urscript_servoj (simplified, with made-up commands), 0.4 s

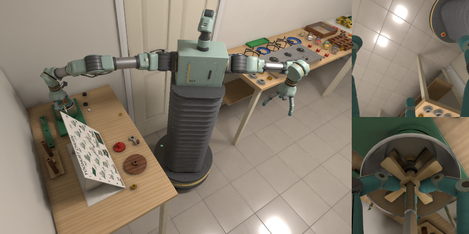R joints 114 64 116 49 26 76 10, 144 -817 108, 0 0 -100, 67 74 0, 15, tips 0 -22 132, 16 11 132, -5 4 132. L joints 134 97 -102 133 -137 156 -115, 241 440 286, 1 0 -100, 0 -100 0, 142, tips 0 82 147, 71 -41 147, -71 -41 147. Torso joints 430. Base. Camera 1122 -224 1113, -68 7 -73, 3 100 7
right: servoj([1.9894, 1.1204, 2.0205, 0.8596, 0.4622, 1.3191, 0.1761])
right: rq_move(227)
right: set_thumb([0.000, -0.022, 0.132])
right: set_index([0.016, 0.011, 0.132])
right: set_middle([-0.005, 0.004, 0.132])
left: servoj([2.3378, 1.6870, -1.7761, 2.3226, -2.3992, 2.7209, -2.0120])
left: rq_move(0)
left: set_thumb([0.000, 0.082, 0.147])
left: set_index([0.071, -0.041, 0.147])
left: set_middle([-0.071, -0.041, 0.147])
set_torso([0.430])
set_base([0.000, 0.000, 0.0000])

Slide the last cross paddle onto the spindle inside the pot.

right: rq_move(221)
right: set_thumb([0.000, -0.025, 0.132])
right: set_index([0.018, 0.013, 0.132])
right: set_middle([-0.007, 0.005, 0.132])
